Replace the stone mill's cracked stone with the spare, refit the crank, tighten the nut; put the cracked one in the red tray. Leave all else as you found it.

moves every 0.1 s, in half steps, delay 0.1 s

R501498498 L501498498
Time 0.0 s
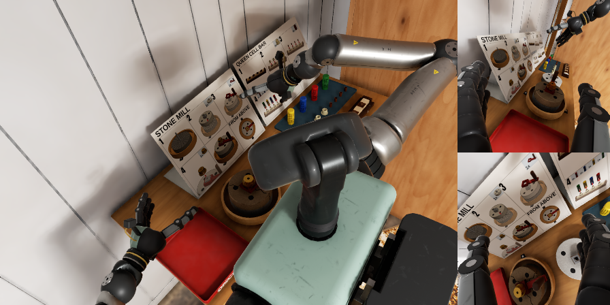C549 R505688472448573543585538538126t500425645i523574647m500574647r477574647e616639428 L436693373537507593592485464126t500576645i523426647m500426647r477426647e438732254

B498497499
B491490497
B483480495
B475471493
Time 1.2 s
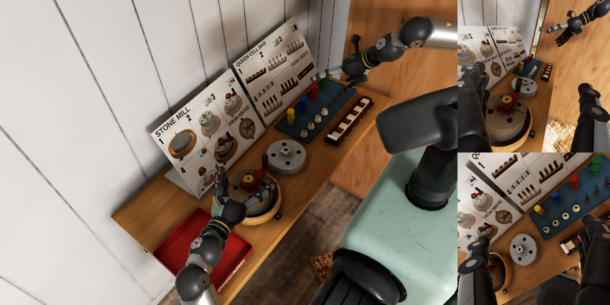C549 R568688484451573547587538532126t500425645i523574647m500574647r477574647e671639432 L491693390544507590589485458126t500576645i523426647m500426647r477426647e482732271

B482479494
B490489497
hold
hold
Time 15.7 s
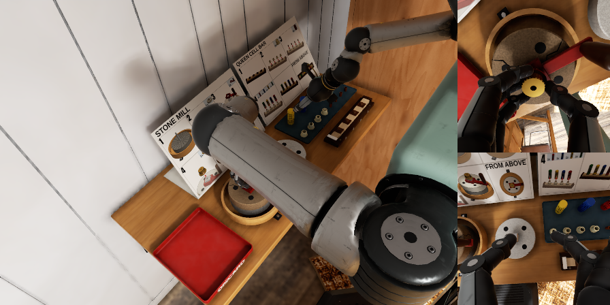C549 R538703473456582538566500575049t500466645i523603629m500532647r477603629e643637462 L487731419500600500596500530029t500523645i523492646m500477646r477488648e482614358

L496498499500390500500i500508497m500515496r500514494
L495498497498390500500i500504498m500518494
L491498494500388500500t500480491i500501500m500522493r500503499e495526495
L494498490500388502500m500523493e497522493
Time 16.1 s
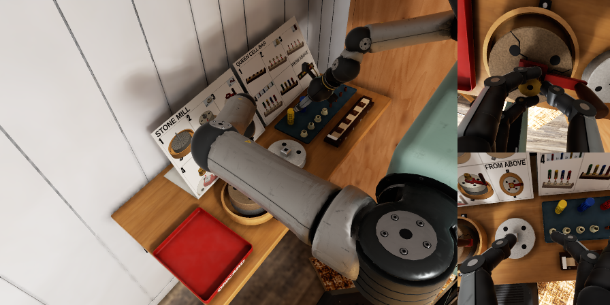C549 R538703474456582538566500575049t500466645i523603629m500532647r477603629e643637462 L488731420501600500544500590026t500517643i523502642m500474647r477503641e480622355

L494498489498388500500i500496503m500524492
L497498487498388500500
L499498487498388500500
L499498487500390500500
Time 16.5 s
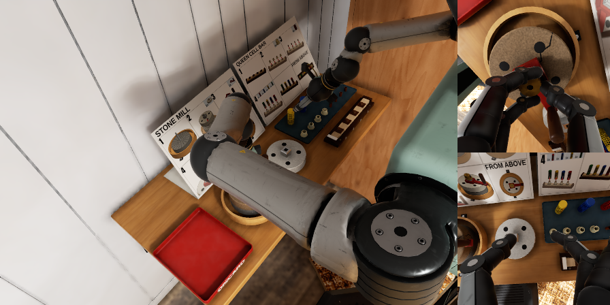C549 R538703473456582538566500575049t500466645i523603629m500532647r477603629e643637463 L487731420500600500462500593025t500517643i523502643m500474647r477504641e479627353

L501498488500390500500
L503500488498388500500
L503500488498390500500e506516501
L504498491498390500500e505500505
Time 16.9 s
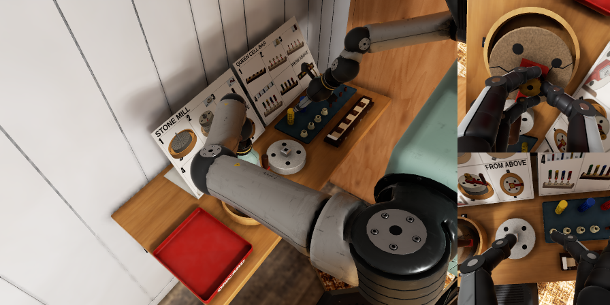C549 R538703473456582538566500575049t500466645i523603629m500532647r477603629e643637462 L486731420500600501406500534025t500517643i523501644m500474647r477504641e478634351

L506498491498390500500e505496507
L506498493498390500500e505502505
L506498493500392500500e503504505
L505498495500390500500e503496507
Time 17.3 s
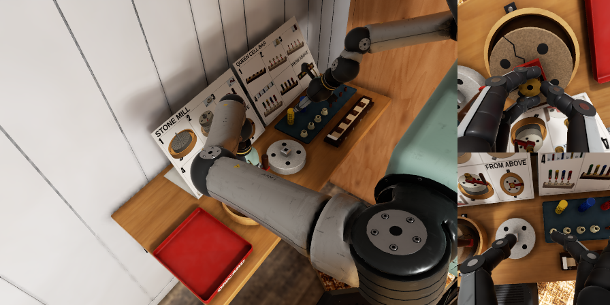C549 R538703473456582538566500575049t500466645i523603629m500532647r477603629e643637462 L486731419500600500412500453025t500517643i523500644m500474647r477504641e478634350

L507498497500390500500e505496507
L506498499500390500500e506500510
L504498501498390500500t500482492m500524491e509504506
L502498500498392500500e508502508
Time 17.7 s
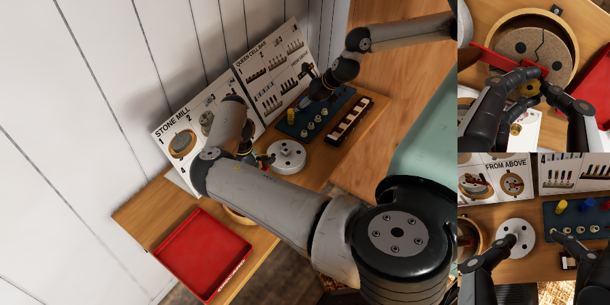C549 R538703473456582538566500575049t500466645i523603629m500532647r477603629e643637462 L487731418500600500476500403025t500516643i523500644m500474647r477504641e477633350

L502498502500390502500e507500506
L500498502500390502500e507502506
L498498502500398500500
L498498502500436500500
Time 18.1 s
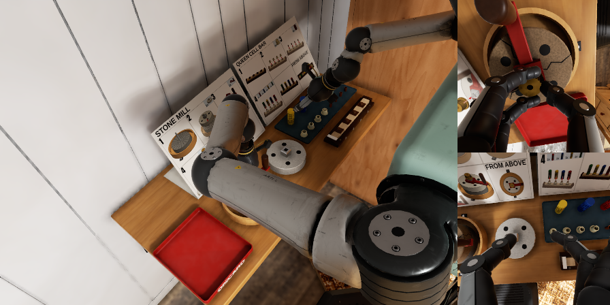C549 R538703473456582538566500575049t500466645i523603629m500532647r477603629e643637462 L488731418500600500555500416025t500517643i523500644m500474647r477504641e478634350

L496500501500476500500
hold
hold
Lt500486494m500518494
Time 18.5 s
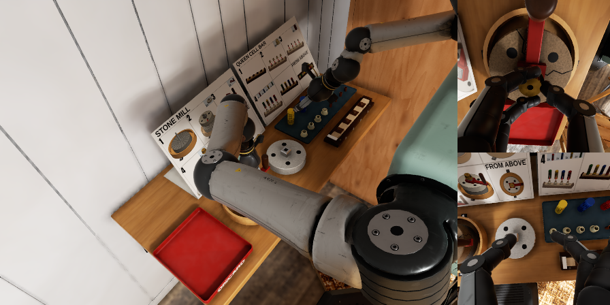C549 R538703473456582538566500575049t500466645i523603629m500532647r477603629e643637462 L488731418500600500577500436026t500517644i523500644m500474647r477504641e478636350

L496498501500502500500t500495498m500507498
L496498501500504500500t500501500m500499500
Li500499500r500499500
L498498502502504500500i500498500m500498500r500498500
L498498500502506500500t500500499
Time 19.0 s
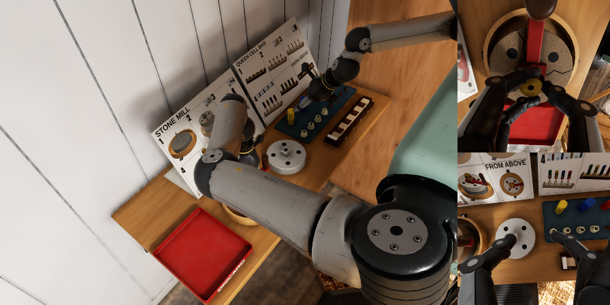C549 R538703473456582538566500575049t500466645i523603629m500532647r477603629e643637462 L488731419501600499576499435029t500520644i523500644m500473647r477504641e479636351

L498498500502510500500t500502499i500495500m500496500r500496500
L498498500500514500500t500506500i500488501m500494500r500487502
L498498498500522502500t500512501i500482502m500491500r500473505
L498498498502534500500t500514501i500482502m500493500r500472505
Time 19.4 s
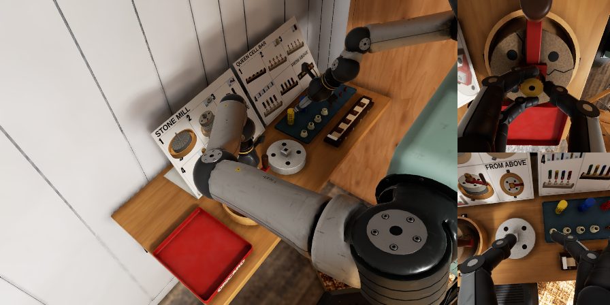C549 R538703473456582538566500575049t500466645i523603629m500532647r477603629e643636462 L488731419501600500571499430035t500522644i523496644m500470647r477500641e479635351

L501498496502564500500t500508501i500483502m500497500r500471503e499482506
L499498494500594500500t500502500r500488501
L499496496500608500500t500498500i500493501m500502500r500497501
L498498498502608500500t500497500m500503499
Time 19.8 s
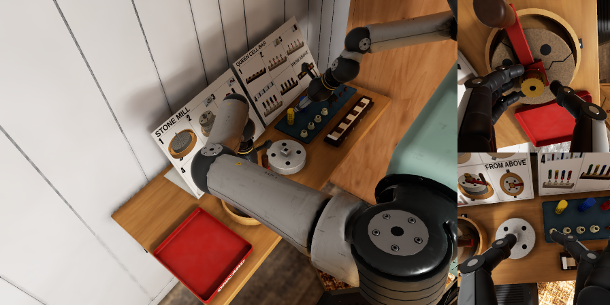C549 R538703473456582538566500575049t500466645i523603629m500532647r477603629e643637462 L487731419500600500531500405051t500533645i523476646m500464647r477470646e478632351

L498498498502610500500t500497500e503470513
L498498498500610500500m500503500
L500498498500610500500m500503500
L500498498500608500500m500504500
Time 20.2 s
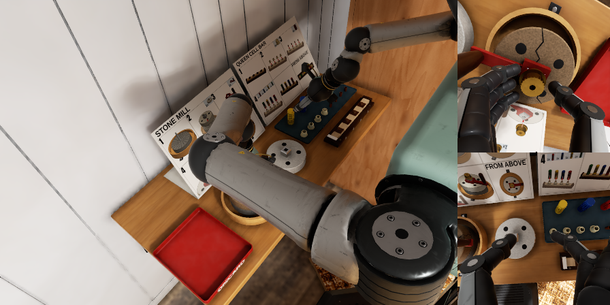C549 R538703473456582538566500575049t500466645i523603629m500532647r477603629e643637462 L487731419500600500450500413046t500530645i523473647m500467646r477472647e478625353

L498498498502610500500e511466517
L498498498502610500500m500503500
L500496498500610500500m500503500
L500498498500608500500
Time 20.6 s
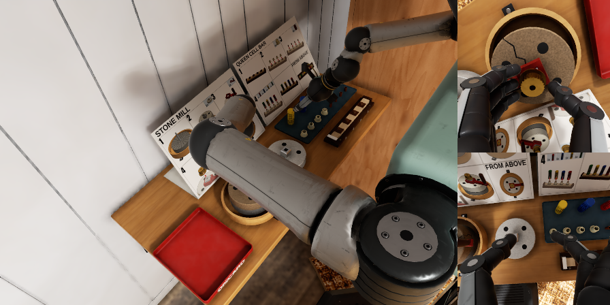C549 R538703473456582538566500575049t500466645i523603629m500532647r477603629e643637462 L487731419500600500402500479042t500529645i523473647m500470646r477472647e480618356

L500498498502608500500e507490508
L500498498502608500500e501504504
L501498496500608500500e504506501
L501498496500610500500e503508505
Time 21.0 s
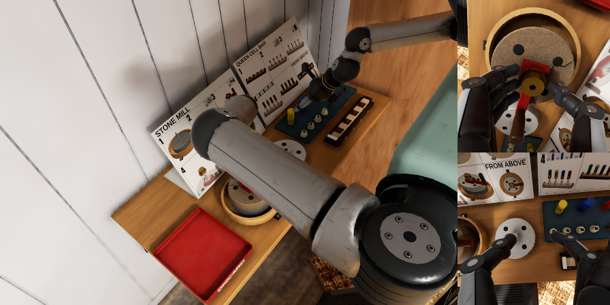C549 R538703473456582538566500575049t500466645i523603629m500532647r477603629e643637462 L487731419500600500418500557039t500529645i523473647m500473646r477472647e481615357

L503498497500612500500e505504503
L500498498502610500500e503500503
L502498498502610500500e503502505
L501498496500610500500e505504505
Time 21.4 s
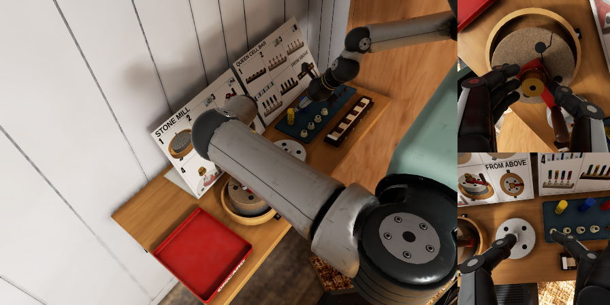C549 R538703473456582538566500575049t500466645i523603629m500532647r477603629e643637462 L487731420500600500488500599039t500529645i523473647m500473646r477472647e481615357

L501498496500610500500e505504505
L501498494500610500500e503504503
L501498494502610500500e500500502
L501498496502608500500e505492507
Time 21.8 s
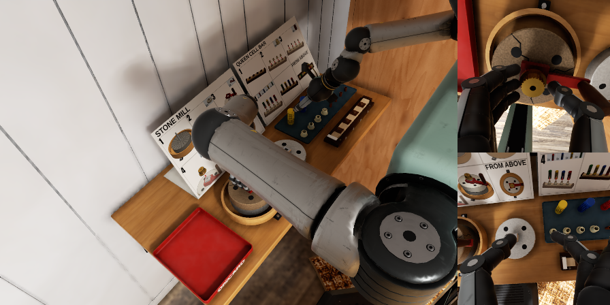C549 R538703473456582538566500575049t500466645i523603629m500532647r477603629e643636462 L487731419500600500566500575039t500529645i523473647m500473646r477472647e482615358

L501498496500610500500
L503498497500604500500
L501498496500562500500
L499498496500520500500
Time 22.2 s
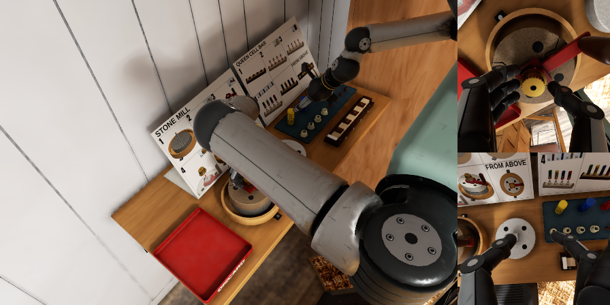C549 R538703473456582538566500575049t500466645i523603629m500532647r477603629e643637462 L487731419500600500600500504039t500529645i523473647m500473646r477472647e483611359

hold
hold
hold
hold
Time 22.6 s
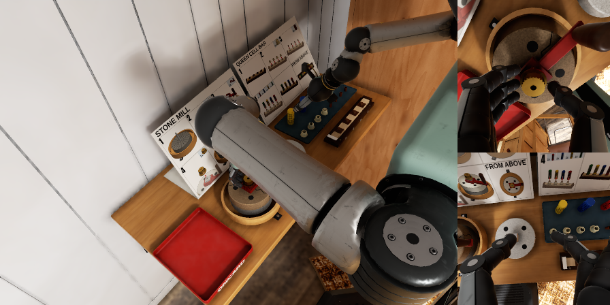C549 R538703473456582538566500575049t500466645i523603629m500532647r477603629e643637462 L487731419500600500600500495039t500529645i523473647m500473646r477472647e484610360

Lt500497500i500504500m500503500r500504500
L502498498t500495500i500505500m500504500r500505500
Li500506500m500504500r500505500
Lt500495500i500506500m500504500r500505500
Lt500496500i500505500m500504500r500505500
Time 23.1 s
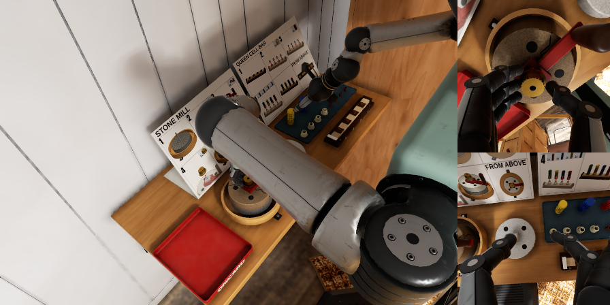C549 R538703473456582538566500575049t500466645i523603629m500532647r477603629e643637462 L488731419500600500600500495033t500526645i523477647m500476646r477476647e484610360

Lt500496500i500506500m500499500r500505500
L501498496500498500500t500501500i500506500m500499500r500505500
Lt500501500i500506500r500505500
Li500506500r500505500
